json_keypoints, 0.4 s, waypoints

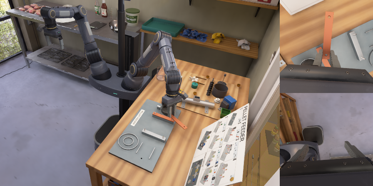R 298 -341 249, 0 0 -100, 0 -100 0, 110. L 398 573 98, 17 18 -97, 86 -50 6, 22. Base. Camera 1247 737 910, -72 -31 -62, -44 90 5
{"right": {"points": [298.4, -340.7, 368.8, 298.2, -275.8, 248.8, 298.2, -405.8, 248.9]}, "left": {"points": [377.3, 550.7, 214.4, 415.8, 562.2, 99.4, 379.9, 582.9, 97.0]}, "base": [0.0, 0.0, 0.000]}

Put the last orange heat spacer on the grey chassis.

{"right": {"points": [298.8, -340.7, 368.7, 298.7, -275.7, 248.7, 298.7, -405.7, 248.7]}, "left": {"points": [493.7, 473.1, 204.0, 508.6, 495.8, 86.6, 488.8, 498.3, 86.3]}, "base": [-0.2, -0.1, 0.000]}
